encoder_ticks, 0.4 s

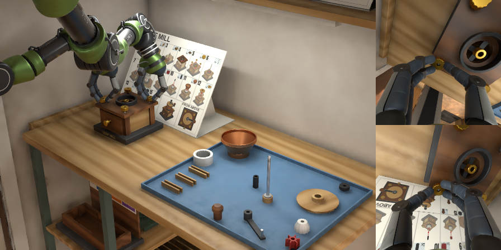R joints -32 38 53 -31 -95 -82, 607 65 125, -6 14 -99, -38 91 15, 14, tips 0 -17 144, 12 13 145, -12 15 146. L joints -2 4 103 28 -92 120, 496 175 125, -6 14 -99, 39 -91 -16, 15, tips 0 18 144, 12 -14 146, -12 -12 145. Torso joints 783. Base. Camera -571 -1283 880, 64 63 -44, 70 -72 -3
1684,2475,2652,1696,964,1113,14,0,-17,144,12,13,145,-12,15,146,2024,2089,3225,2364,998,3412,15,0,18,144,12,-14,146,-12,-12,145,783,0,0,2048

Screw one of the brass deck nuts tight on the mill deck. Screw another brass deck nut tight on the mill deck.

1687,2508,2594,1719,882,1293,17,0,-20,144,12,15,145,-12,17,146,2033,2107,3203,2417,902,3235,19,0,21,144,12,-17,146,-12,-15,145,783,0,0,2048
